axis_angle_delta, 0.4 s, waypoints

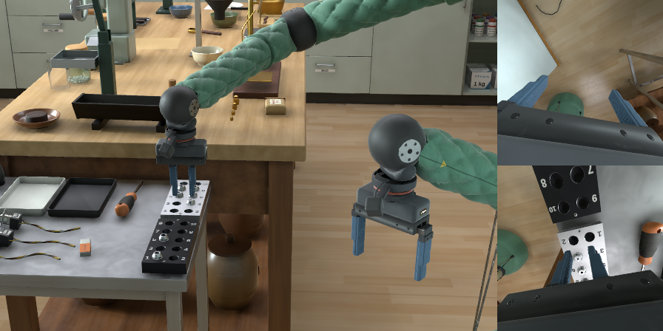R 785 -635 74, -1 0 -100, 64 -77 -1, 29. L 887 -11 175, 0 0 -100, 0 -100 0, 110. Camera 1829 566 797, -67 -64 -39, -69 73 -1

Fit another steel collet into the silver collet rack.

right position: 13.5 9.1 0.1; rotation: -0.76 -0.65 0.10 0.3
left position: 0.0 0.0 0.0
